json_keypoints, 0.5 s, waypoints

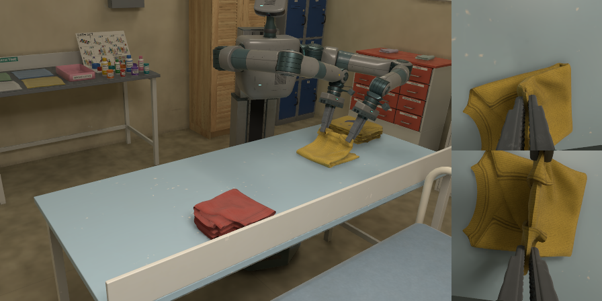R 407 164 100, 21 -28 -94, 32 -88 34, 8. L 548 216 100, 2 -43 -90, 30 -86 41, 7. Base. Camera 2082 -823 779, -88 27 -39, 28 96 3
{"right": {"points": [382.3, 197.9, 212.5, 402.5, 176.7, 95.3, 411.6, 151.7, 104.8]}, "left": {"points": [545.9, 267.5, 208.1, 552.0, 204.8, 105.1, 543.8, 227.9, 94.1]}, "base": [0.0, 0.0, 0.000]}

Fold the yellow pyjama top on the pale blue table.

{"right": {"points": [373.8, 223.2, 161.5, 396.5, 195.0, 46.3, 405.2, 171.1, 57.2]}, "left": {"points": [536.6, 294.2, 155.4, 545.4, 225.2, 56.8, 538.0, 246.0, 44.8]}, "base": [-0.1, -0.2, 0.000]}
